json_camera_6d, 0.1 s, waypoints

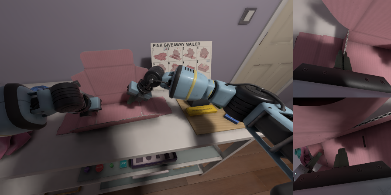R -91 22 521, -59 52 62, 80 33 50, 0. L -258 61 489, -11 29 95, 98 -14 16, 2. Base. Head -9 40. Camera 395, 0 -77 -64
{"right": {"position": [-0.091, 0.022, 0.521], "rotation": [-0.054, -0.792, 0.608, 0.804, 0.327, 0.497], "gripper": 0.000}, "left": {"position": [-0.258, 0.061, 0.489], "rotation": [-0.177, -0.947, 0.266, 0.977, -0.138, 0.160], "gripper": 0.002}, "base": [0.000, 0.000, 0.000], "head": [-0.162, 0.700]}

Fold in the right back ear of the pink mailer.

{"right": {"position": [0.019, -0.003, 0.551], "rotation": [-0.038, -0.791, 0.610, 0.762, 0.372, 0.530], "gripper": 0.000}, "left": {"position": [-0.258, 0.075, 0.503], "rotation": [-0.176, -0.940, 0.291, 0.979, -0.137, 0.151], "gripper": 0.000}, "base": [0.000, -0.001, 0.001], "head": [-0.159, 0.699]}
